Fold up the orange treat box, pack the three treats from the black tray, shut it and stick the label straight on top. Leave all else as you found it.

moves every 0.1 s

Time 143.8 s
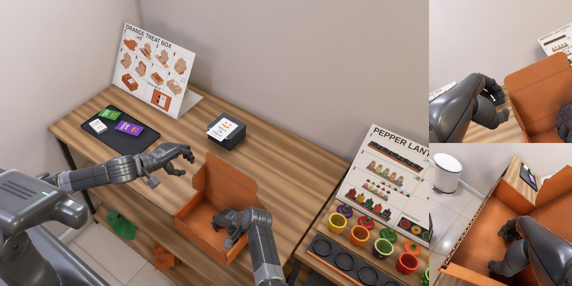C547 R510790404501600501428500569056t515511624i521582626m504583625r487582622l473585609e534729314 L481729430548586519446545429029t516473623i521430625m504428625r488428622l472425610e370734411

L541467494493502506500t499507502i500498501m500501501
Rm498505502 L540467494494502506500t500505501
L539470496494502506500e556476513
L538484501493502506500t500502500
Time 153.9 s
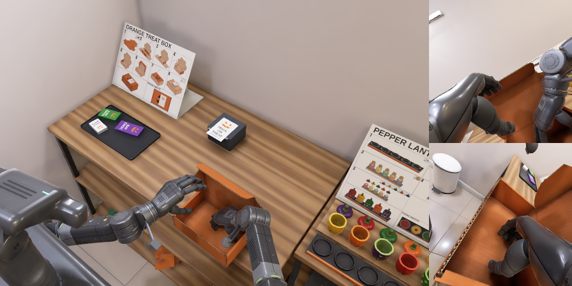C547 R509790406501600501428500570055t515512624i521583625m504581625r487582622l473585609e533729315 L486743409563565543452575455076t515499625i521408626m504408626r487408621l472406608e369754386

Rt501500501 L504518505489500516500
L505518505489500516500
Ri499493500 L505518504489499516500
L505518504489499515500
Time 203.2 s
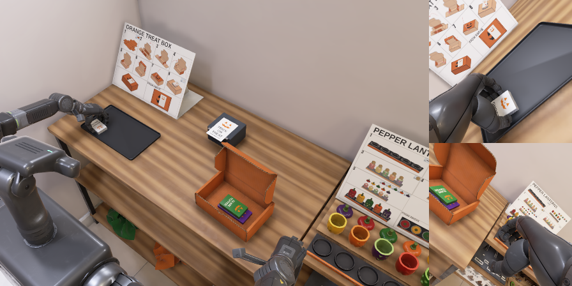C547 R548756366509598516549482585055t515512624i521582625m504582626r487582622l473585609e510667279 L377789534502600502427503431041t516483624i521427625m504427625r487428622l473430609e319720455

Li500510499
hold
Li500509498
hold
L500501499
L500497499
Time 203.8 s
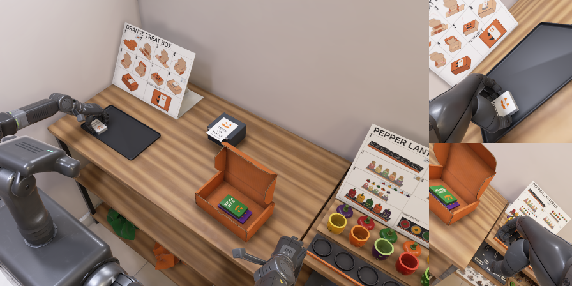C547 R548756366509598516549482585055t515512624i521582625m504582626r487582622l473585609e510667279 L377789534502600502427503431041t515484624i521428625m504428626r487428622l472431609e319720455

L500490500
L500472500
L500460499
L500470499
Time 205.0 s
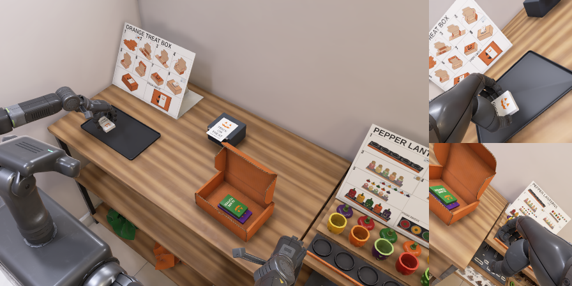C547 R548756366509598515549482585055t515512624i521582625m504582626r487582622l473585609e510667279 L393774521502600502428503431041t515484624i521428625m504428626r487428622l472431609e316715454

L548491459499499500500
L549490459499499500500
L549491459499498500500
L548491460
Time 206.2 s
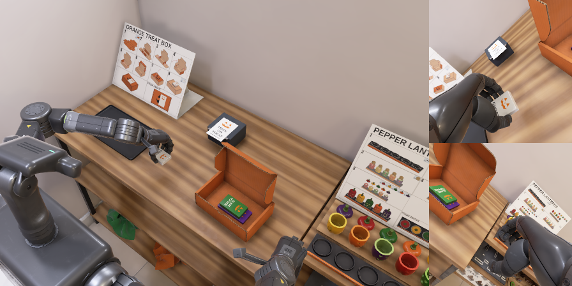C547 R549756367509598515549482585055t515512624i521582625m504582626r487582622l473585609e509667280 L456764469500600501432501427041t515484624i521428625m504428626r487428622l472431609e358718469

L546492460500499500500e560499498
L547492459500499500500e561496494
L546493459500499500500t499481497m501506498r501502500e561496489
L546495459500499500500e559498484
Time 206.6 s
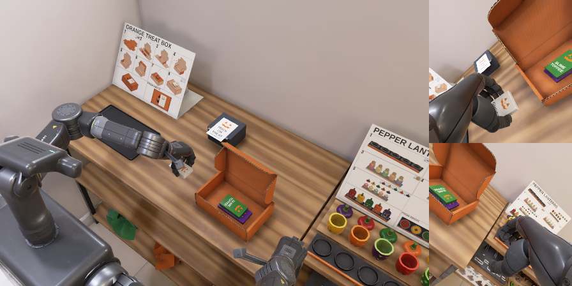C547 R549756366509598515549482585055t515512624i521582625m504582626r487582622l473585609e510667280 L476761451500600501433500426041t515484624i521428625m504428626r487428622l472431609e384717467

L546496459e558499479
L547498460500499499500e556499474
L549501463e554500470
L553502468e552500465
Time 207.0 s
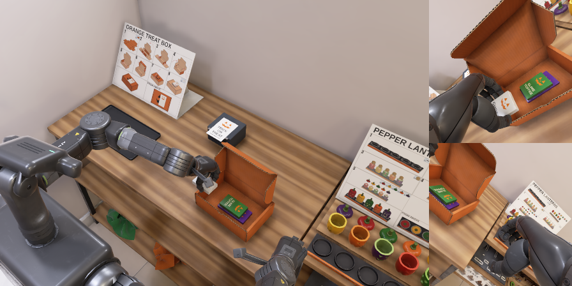C547 R549756366509598515549482585055t515512624i521582625m504582626r487582622l473585609e510667279 L498761435500600501434500425041t515484625i521428625m504428626r488428622l472431609e408716456

L555503475e549499461
L555506481
L539518493
L521530504
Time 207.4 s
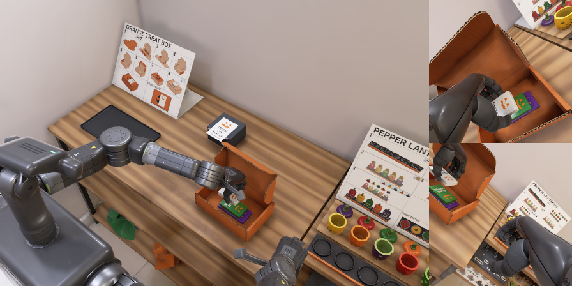C547 R549756366508598516549482585055t515512624i521582625m504582626r487582622l473585609e510667279 L518767429499600501434500425041t515484625i521428625m505428626r488428622l472431609e426717440

L508537509500500499500
L503537507
L500527504
L499514501t501481496
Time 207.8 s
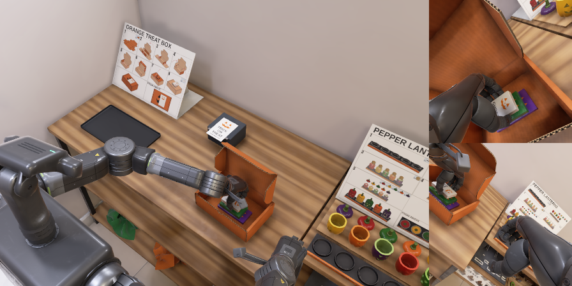C547 R549756367509598516549482585055t515512624i521582625m504582626r487582622l473585609e510667279 L520781431500600500434500425041t515484625i521428625m505428626r488428622l472431609e427726437

L499507500
L498506501
L498504501
hold
hold
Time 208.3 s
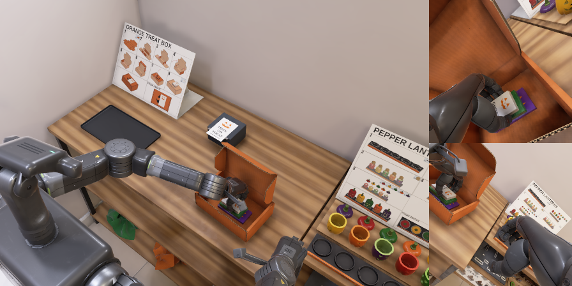C547 R549756366509598516549482585055t515512624i521582625m504582626r487582622l473585609e510667279 L520783431500600501434501425041t515484624i521428625m505428625r488428622l472431609e427727437

hold
Re501507494
Re502513489
Re502517487
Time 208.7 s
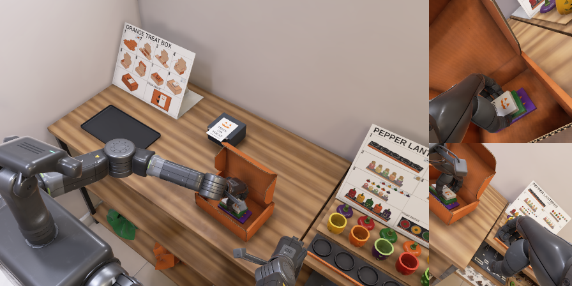C547 R549756366509598516549482585055t515512624i521582625m504582626r487582622l473585609e510670277 L520783431500600501434501425041t515484624i521428625m505428625r488428622l472431609e427727437

Re502520486
Re502524484
Re502527484
Re502529485 Le502497499
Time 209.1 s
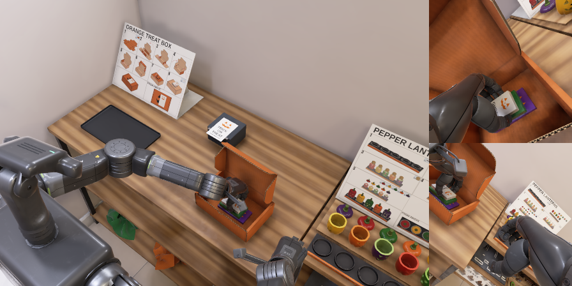C547 R549756366508598516549482585055t515512624i521582625m504582626r487582622l473585609e511680271 L520783431500600501434501425041t515484624i521428625m505428625r488428622l472431609e427727437

Re502529487
Re501527489
Re501524492
Re501522494
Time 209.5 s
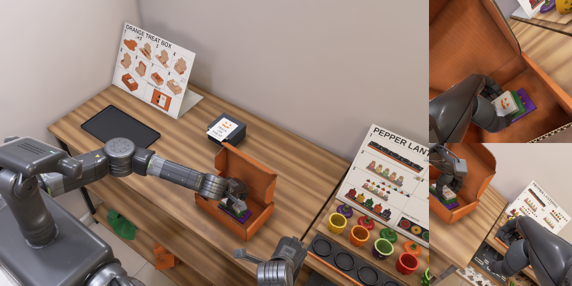C547 R549756366508598516549482585055t515512624i521582625m504582626r487582622l473585609e511691266 L520783431500600501434501425041t515484624i521428625m505428625r488428622l472431609e427726437

Re500519494
Re500518495
Re500516496
Re500513497
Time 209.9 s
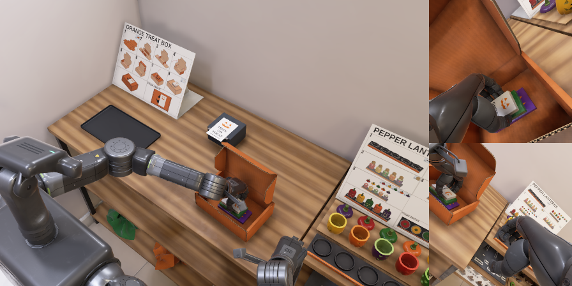C547 R549756366509598516549482585055t515512624i521582625m504582626r487582622l473585609e512699264 L520783431500600501434501425041t515484624i521428625m505428625r488428622l472431609e427726437

Re500513498
hold
Re499509497
Re499511497
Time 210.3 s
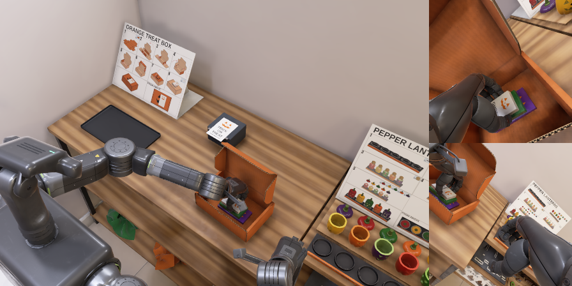C547 R549756366509598516549482585055t515512624i521582625m504582626r487582622l473585609e512704263 L520783431500600501433501425041t515484624i521428625m505428625r488428622l472431609e427726437

Re500511499
Re500510499
Re500510498 Lt502480496
hold
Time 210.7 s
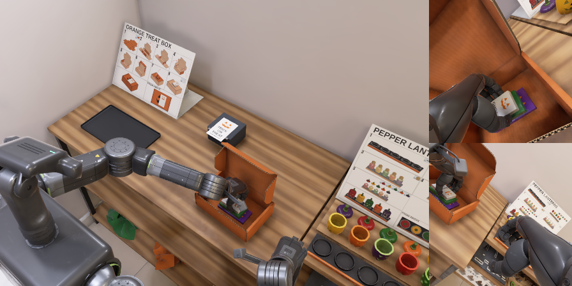C547 R549756366509598516549482585055t515512624i521582625m504582626r487582622l473585609e512708263 L520783431500600501434501425041t516484624i521428625m505428625r488428622l472431609e427726437

Re499509499 Le501501498
hold
Re499511500 Le502501498
Re498511500
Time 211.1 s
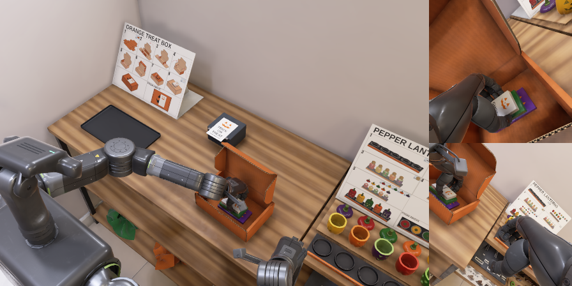C547 R549756366509598516549482585055t515512624i521582625m504582626r487582622l473585609e512712263 L520783431500600501433501425041t516484624i521428625m505428625r488428622l472431609e427726437

Re499512500 Le500501499
hold
hold
hold
hold
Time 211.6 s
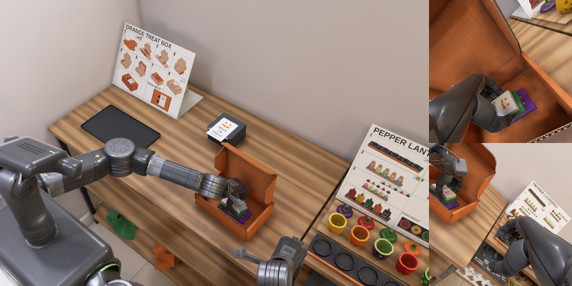C547 R549756366509598516549482585055t515512624i521582625m504582626r487582622l473585609e511715263 L520783431500600501433501425041t516484624i521428625m505428625r488428622l472431609e427727437

R500501512503502506500t500497500i500502500m500502500r500502500l500502500 Lt500485498i500507499m500505499
R500504523505504513500 L499497500t500495500i500502500m500502500r500501500
R500505528506505516500 L498479500t500501500i500499500m500499500r500499500l500499500
R500505528507506516500 L497460499500501500500t500501500i500499500m500499500r500498500l500498500
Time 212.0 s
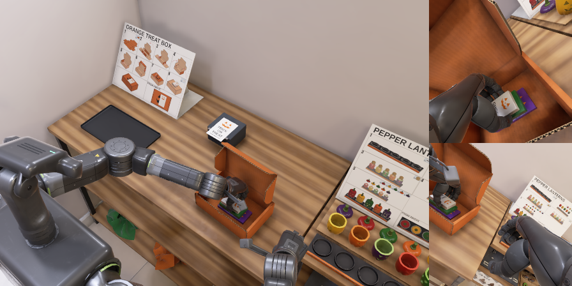C547 R549758374494598521556486582059t515510624i521584625m504584626r487584622l473587609e517712269 L520780431500600501434500425043t516485625i521427626m504427626r488428622l472431609e427725437

R499505527507506516500 L491457495501507496500t500501500i500498500m500498500r500497500l500497500e491479516
R499505527506505516500 L484467490502513493500t500502500i500498500m500498500r500497500l500497500
R499505527506505515500 L478476488503515491500t500505500i500494500m500493500r500493500l500493500
R499506527507505515500 L475480486503516491500t499508500i500489500m500489500r500488500l500483500
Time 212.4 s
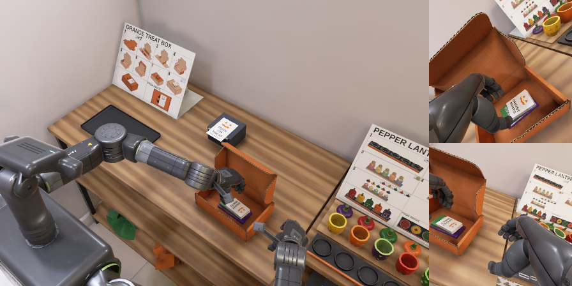C547 R548760386474591531565493576059t515510624i521584625m504584626r487584622l473587609e523708278 L515765427509599503423509437049t516488625i521424626m504424626r488423622l472427609e419719447

R499505526507506515500 L475482485503516491500t499505500
R499506526507506515500e512494522 L477483485503515492500l501491500
R499506526507505515500 L485489490502509495500r500499499
R500505525506505514500
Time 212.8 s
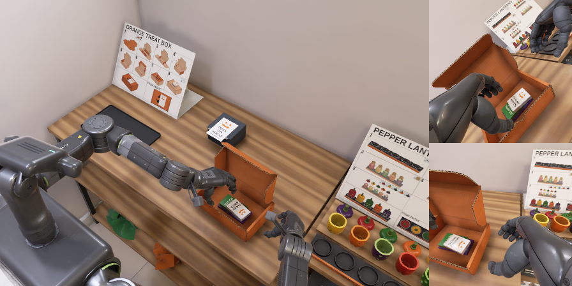C547 R547763398457580542571501570059t515509624i521584625m504584626r487584622l473587609e528706288 L507759422521598505414521453063t515493625i521414626m504415626r488414622l473412609e410719455

R499504516503503510500
L499500500499500500500t500499500
R499498499501501500500
hold
